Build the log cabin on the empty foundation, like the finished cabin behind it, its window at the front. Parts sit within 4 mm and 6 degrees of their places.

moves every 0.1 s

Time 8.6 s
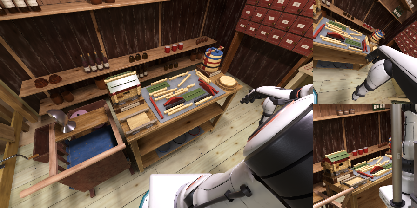C548 R616623346500600500500500600136t521485675i530648677m506649678r482650673l460647646e538530260

hold
hold
Ri501500500m501500500r500485502l500497502
Ri503500500m502500500r501441491l502469509
Ri503500500m503500500r502417458l509424494
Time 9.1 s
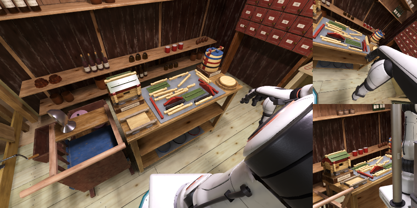C548 R616623346500600500500500600136t521485675i531648677m507649678r482625674l461637651e538530260

Rr503431425l510414454
Rr502469435l506447436
Rl501487452
Rr501500492l499502479
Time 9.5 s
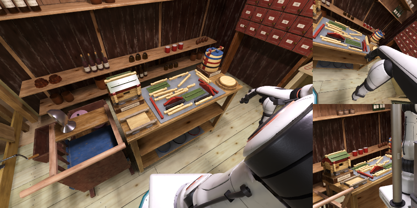C548 R616623346500600500500500600136t521484675i533648677m509649678r485557596l469555591e538530260

Rr501500497l501500495
Rl501500497 B501498502
Rl501500497 B504491507
R500500500 B508482514
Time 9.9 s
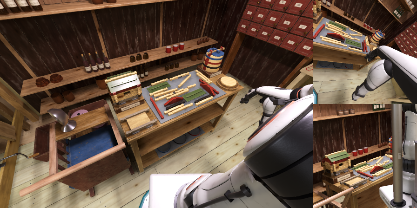C548 R616623346500600500500500600136t521484675i533648677m509649678r486557594l469555586e537530260

B513472521
B517464528
B520458533
B523452538
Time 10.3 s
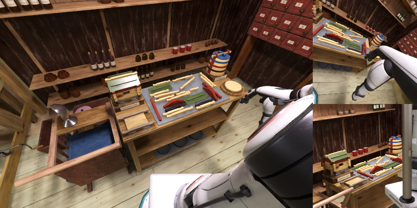C548 R616623346500600500500500600136t521484675i533648677m509649678r486557594l470555585e535530259

B526447542
B529442547
B530440548
B530440548
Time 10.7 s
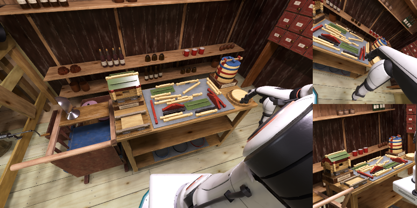C548 R615623346500600500500500600136t521484675i533648677m509649678r486557594l470555585e534530259

B530440548
Ri501500500 B530440549
B528444545
B525449541
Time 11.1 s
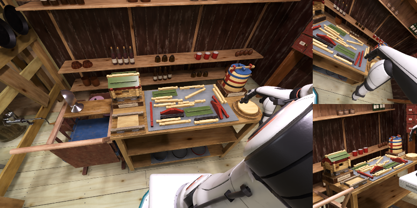C548 R615624346499600499500501600136t521484675i534648677m509649678r486557594l470555585e537530260

B523453538
B519459533
B515466527
B512475520
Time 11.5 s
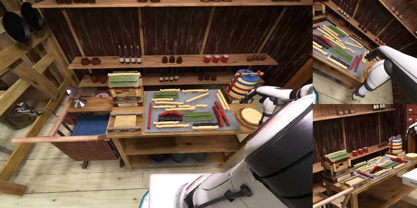C548 R615624346499600499500501600136t521484675i534648677m509649678r486557594l470555585e537530260

B508483513
B503493506
hold
hold
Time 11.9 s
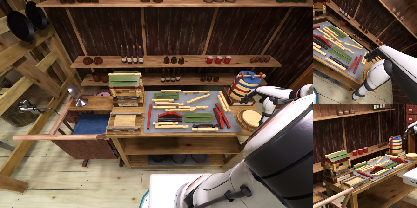C548 R615623346500600499500501600136t521484675i534648677m509649678r486557594l470555585e538530260

hold
hold
R500501500
R500504500e500505500
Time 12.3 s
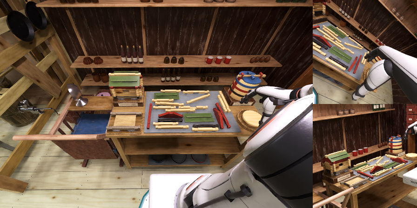C548 R615623346500600500500500600136t521484675i534648677m509649678r486557594l470555585e538530260

R499510500e500512500
R499517500e500518500
R499523500e500520500
R500526499e501521501
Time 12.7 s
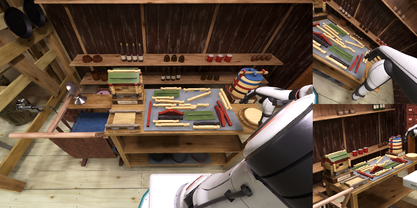C548 R615625346500600500500500600136t521484675i534648677m509649678r486557594l470555585e538529260

R500524499e501520501
R500519500e500520500
R500518500e500521500
R500520500e500521500
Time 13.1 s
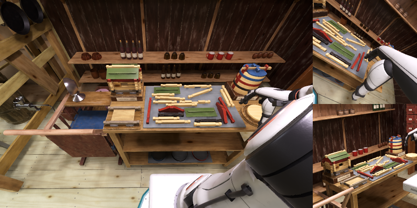C548 R616625346500600500500500600136t521484675i534648677m509649678r486557594l470555585e538529260

R499521500e500521500
R499520500e500520500
R500519499e500520500
R500519499e500520500
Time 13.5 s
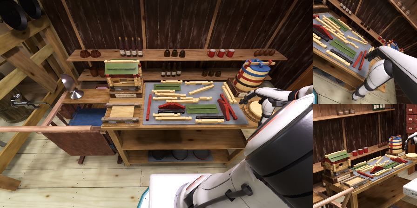C548 R615625346500600500500500600136t521484675i534648677m509649678r486557594l470555585e538529260

R500519500e500520500
R499518500e500520500
R499518500e499520500
R500515500e499520499
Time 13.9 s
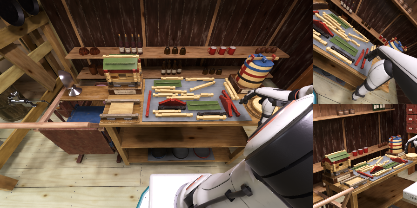C548 R615625346500600500500500600136t521484675i534648677m509649678r486557594l470555585e538529260

R500509500e499516499
hold
hold
hold
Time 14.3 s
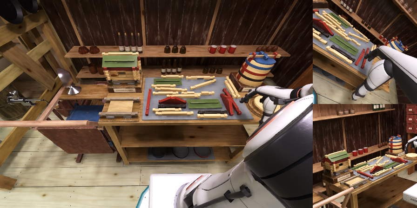C548 R615623346500600500500500600136t521484675i534648677m509649678r486557594l470555585e537530260

hold
hold
R492498503t500504501i500493501m500496500
R483496507t500509501i500488501m500491500
R474500511502500500500t500511501i500486500m500488500
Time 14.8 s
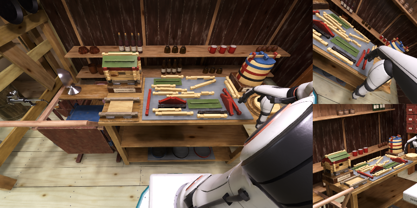C548 R612622348500600499500501600132t521489676i534640678m509645678r486557594l470555585e536530259

R466507514503500500500t500513500i500489500m500488500
R460512517505500500500t500512500i500488500m500488500
R458513518506500500500t500512500i500487500m500488500
R456514518507500500500t500513500i500488500m500488500
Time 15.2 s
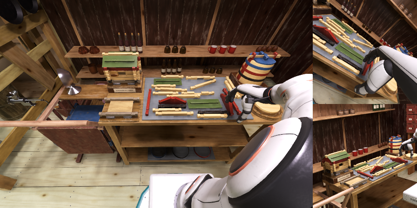C548 R596627355500600505500495600100t522505677i534624678m509629678r486557594l470555585e530531253

R456514518507500500500t500512500i500488500m500488500
R457514518507499500500t500511500i500488500m500488500
R457514518507499501500t500510500i500488500m500488500
R461514517506500501500t500510500i500488500m500488500
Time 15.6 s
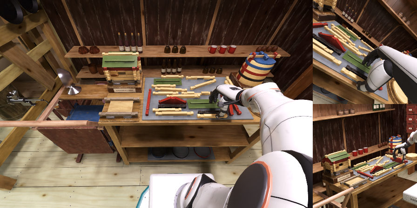C548 R577633364500599514499486599070t522519677i534608678m509613678r486557594l470555585e528532246

R466514514505500501500t500510500i500488500m500488500
R476513510t500509500i500488500m500488500
R486512506t500509500i500493500m500488500
R493507503t500510500i500494500m500489500
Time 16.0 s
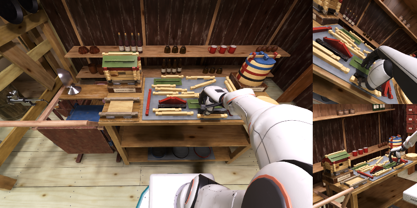C548 R566639369500598518500482598043t522531677i534594678m509597678r486557594l470555585e530532245

R498502500t500510500i500496500m500495500
Rt500501499
Rt501511497i499493498m500493497r500501497l501501498
R500499500t500503500i499500500m500498500r500501500l501501500
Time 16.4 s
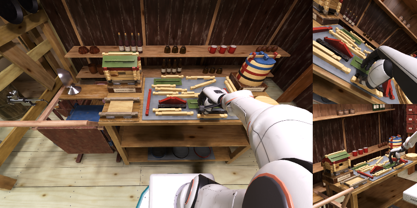C548 R566640369500598518500482598029t522539676i534589678m509591677r486557593l470555584e530532245

R500494500t499501501i500501500
R501490500l500500501
R501497500499500500500t500509498i500495499m500495498r500500498l500500498
R501507500t500502500i500501500m500501500r500499500l500499500
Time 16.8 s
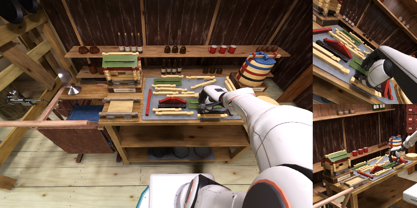C548 R566638369500598518500482598024t521543676i533588678m509589678r486558593l470556584e530532244

R501513500
R501514499l500500501
R500512499
R500508500
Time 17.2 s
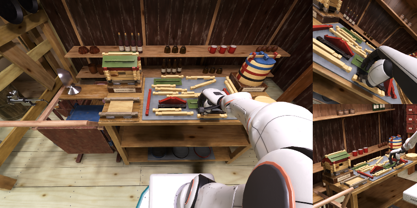C548 R566643369500598517500483598026t521543676i533590678m509590678r486557593l470555584e531531247

R497504500
R493501500
R488500499
R485500499
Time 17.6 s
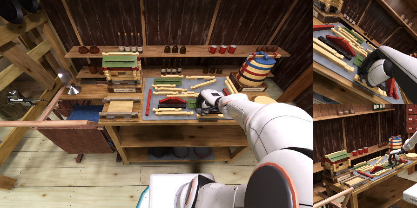C548 R564644369500598517500483598026t521543676i533590678m509590678r486557593l470555584e532531247

R479499500
R474499500
R471499500
R473498501
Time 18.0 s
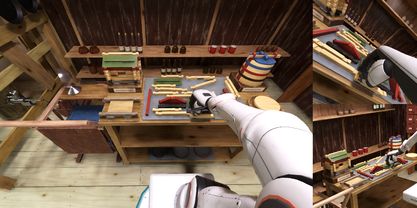C548 R553644369500598517500483598026t521543676i533590678m509590678r486557593l470555584e532532242

R483499501
hold
R500499500
hold
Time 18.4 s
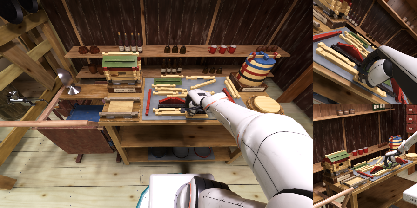C548 R549644369500598517500483598026t521543676i533590678m509590678r486557593l470555584e533532240

hold
hold
R500490500
R503481500499500500500i500501500
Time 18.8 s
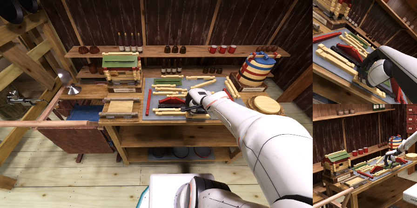C548 R549641369500598518500482598026t521543676i533590678m509591678r486557593l470555584e533533239

R516480500498500500500i500499500m500499500
R532486500497501500500
R543493501495501500500
R548499502492501500500
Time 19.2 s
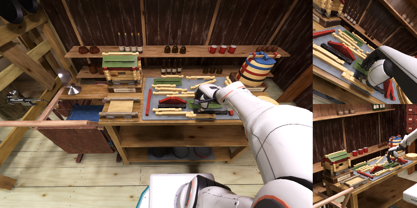C548 R563636369499599512501488599025t521543676i533589678m509590678r486557593l470555584e531532242

R551501503491501500500
R550501502491501499500
R546503501493501499500
R540504501495501499500
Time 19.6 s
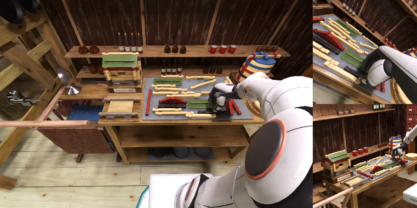C548 R583637369499600500502500600025t521543676i533589678m509590678r486557593l470555584e536530256

R529507500
R518509500499500499500
R508506500
hold
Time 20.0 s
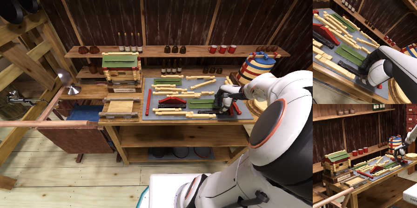C548 R590640369499600498502502600025t521543676i533589678m509590678r486557593l470555584e540530263

hold
hold
hold
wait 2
R499499499
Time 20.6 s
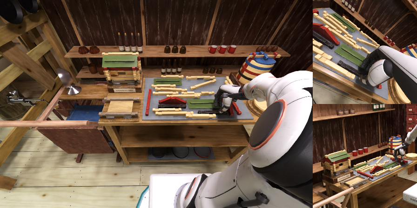C548 R590640369500600499502501600025t521543676i533589678m509590678r486557593l470555584e540530262

hold
hold
hold
R500507500500499500500
R500514501500498500500
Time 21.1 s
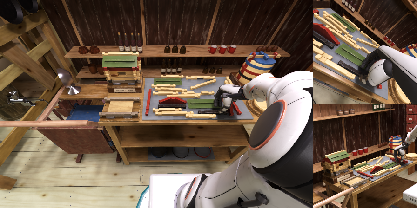C548 R590641369500600499501501600025t521543676i533589678m509590678r486557593l470555584e540530263

R500516501
R500515500
R499514499
R500512499
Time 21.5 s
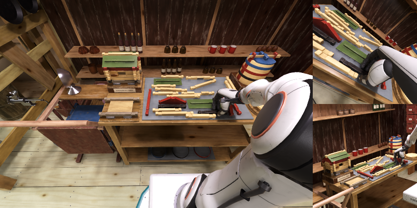C548 R590648369499600498500502600025t521543676i533589678m509590678r486557593l470555584e542530266

R500507499
hold
hold
R500499500t500502500i500498500m500497500
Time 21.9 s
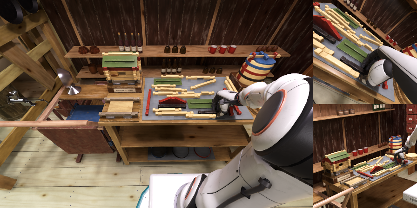C548 R590650369500600498500502600025t521543676i533589678m509589678r486557593l470555584e543531267

Rt500504500i500496500m500495500
Rt500504500i500496500
Rt500504500i500496500m500495500
Rt500504500i500496500m500495500
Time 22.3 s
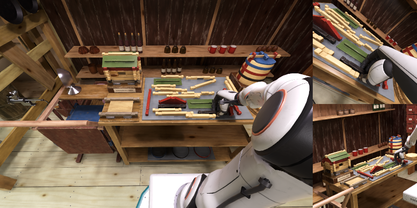C548 R590650369500600498500502600016t521547677i534585678m509584678r486557593l470555584e543531267

Rt500499500i500496500m501500500
Rt500503499i500499500m500498499
Rt501511497i499497499m500495498r499501498l500500498
Rt502518495i499494498m499492497r500500496l501501496
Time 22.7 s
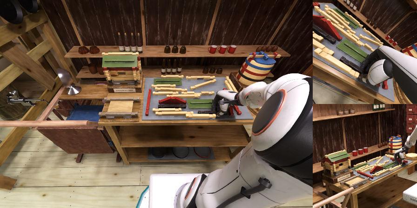C548 R590650369500600499500501600014t521548676i533583678m509583678r486557592l470556583e543531267

Rt502519494i499492497m499491496r500500496
Rt501519494i499491497m499490496r500500496l501501496
Rr500500496l501501497
Rr500501496l501501497
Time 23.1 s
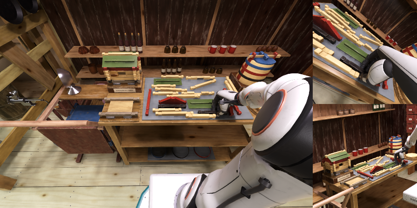C548 R590650369500600499500501600013t521549676i534583678m509583678r486557587l470557578e543531267

Rr500501496l500501497
hold
Rr499501496l500501497
hold
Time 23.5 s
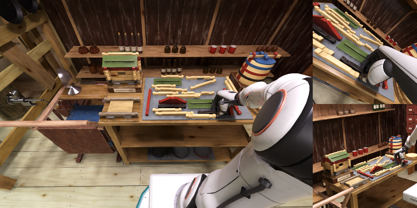C548 R590650369500600499500501600013t521549676i534583678m509583678r486558582l469559575e543531267

R500498500i498491497r499501497l500501497
R500489500
R498479499r500502498
R486472499
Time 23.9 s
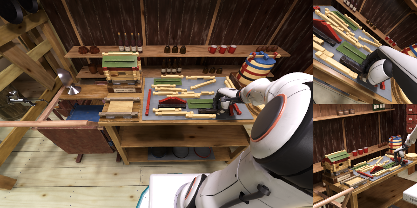C548 R589644369500600499500501600013t521549676i533583678m508583678r486559580l469559573e541530265

R472472499500498500500
R458482498500496500500
R450491498500494500500
R447497498500491500500
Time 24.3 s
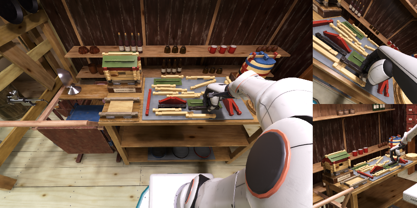C548 R570637369501600499494501600013t521549676i533583678m508583678r486560580l469559573e535530254

R446498498500488501500
R445499498500486502500
R447499499500484502500
R448499500500482501500
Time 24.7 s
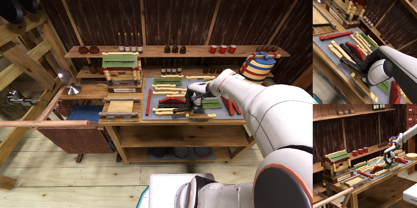C548 R547637369501600499472501596013t521549676i533583678m508583678r486560580l469559573e534531248

R449499500500482502500
R449498501500482502500
R450498502500481502500
R450499502500481502500
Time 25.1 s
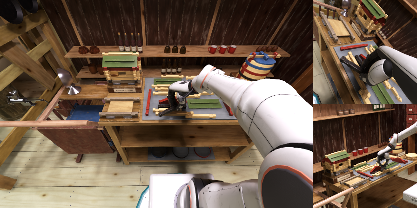C548 R525636369502600499446502584013t521549676i533583678m508583678r486560580l469559573e537531250

R449499502500482502500
R448498504500482502500
R449499505500481502500
R449499505500481503500
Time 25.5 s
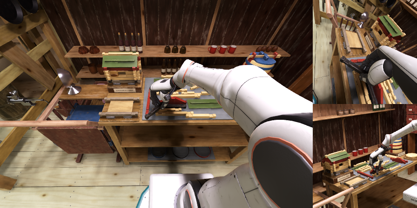C548 R503636371502600499425502566013t521549676i533583678m508583678r486560580l469559573e538530258

R450499506500482503500
R450499507500482502500
R451499507500482502500
R450499508501481502500
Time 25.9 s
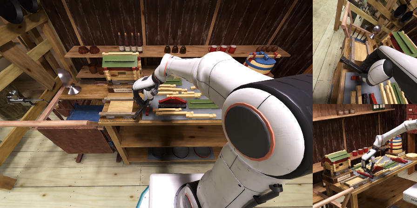C548 R481635374502600499410502543013t521549676i533583678m508582678r486560580l469559573e536531271

R450499508501481502500
R450499509500482502500
R450499510500483502500
R449499511500484502500
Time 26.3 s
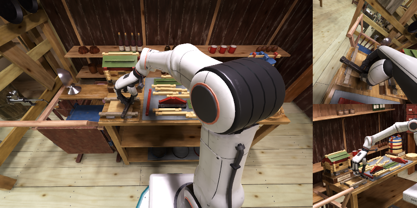C548 R459635378502600499401502517013t521549676i533583678m508582678r486560580l469559573e528535286

R449499511500486502500
R448498512500488502500
R448499512500491502500
R452500511501494502500
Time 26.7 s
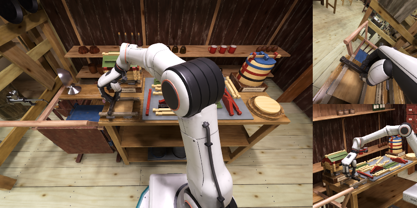C548 R436635383502600499400502501013t521549676i533583678m508583678r486560580l469559573e517543300

R458502510501496502500
R470505507
R482509505
R493507503t500518495r499501499
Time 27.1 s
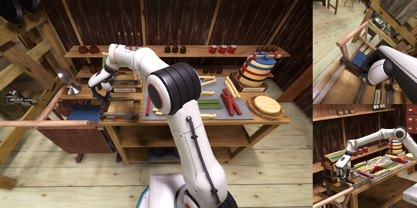C548 R425637386502600499400502498013t521549676i533583678m508582678r486560580l469559573e510549307

hold
R501499500
R501498499
R501499499500500501500
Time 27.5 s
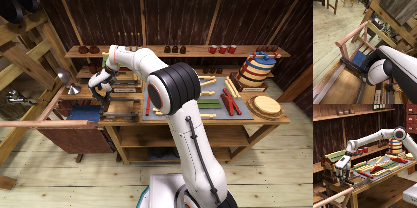C548 R424638386500600500400500498013t521549677i533583678m508583678r485560579l469559572e510549307

R502501499499499502500
R504503500497498502500
R504506500
R502508499
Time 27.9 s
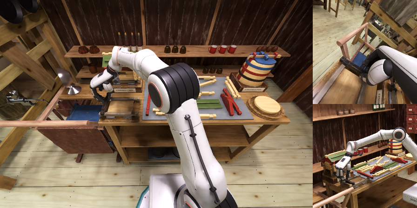C548 R425640386498600497400498496013t521549677i533583678m508583678r485560579l469559572e510550309

R500508498
R500506499
R501503499
hold
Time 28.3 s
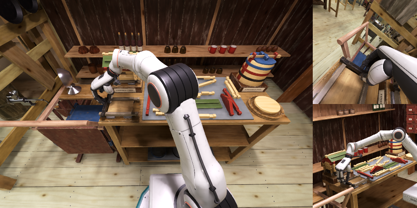C548 R425643386499600497400498497013t521549677i533583678m508582678r485560579l469559572e509551309

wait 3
Rt501514496i499493498m500493497r500501500
R500500499499500499500t500505499i500498499m500498499r500501500
Rt500499500i500501500m500501500r500500499
Rt500499500i500501500m500501500r500499500
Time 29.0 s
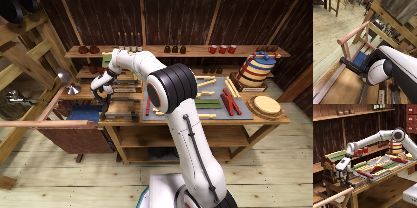C548 R425643386500600496400499497014t521548677i534583678m509583678r486561579l469559572e509551310

Rt500499500i500502500m500502500
Rt500498500i500503500m500502500
Rt500495500i500506500m500506500r500500502l500499502
Rm500506500r500497504
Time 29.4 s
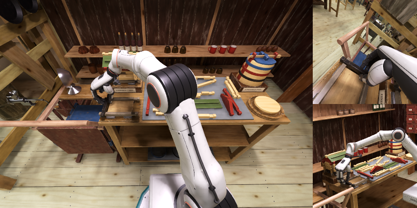C548 R425643386500600496400499497021t521544677i534587678m509586678r486560580l469559573e509551310

R501497499r500498508l501497507
Rt500500499r500499506l501499504
Rr500500504l502497505
Rr500500503l501498504
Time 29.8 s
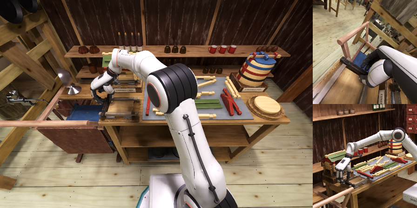C548 R425643386500600496400499497027t521542676i534590678m509591678r486558587l469556579e509551309

Rr500500503l501498504
Rr500500503
R502492499t501501500i500499500m500499499r500500504l500501503
R502482499t501505499i500497499m500497499r500500501l500501500
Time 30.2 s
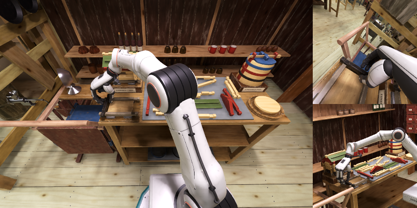C548 R425643386500600496400499497027t521542676i534590678m509591678r486557591l470554583e509551309

R511477499501501500500t500501500i500499500m500499500r500500502l500501501
R528481500501503500500t500505499i500498499m500497499r500500499l501501499
R542487501500507500500t500498501i500501501m500501501r500500501l501500501
R548492502499513500500t500498501r500500501
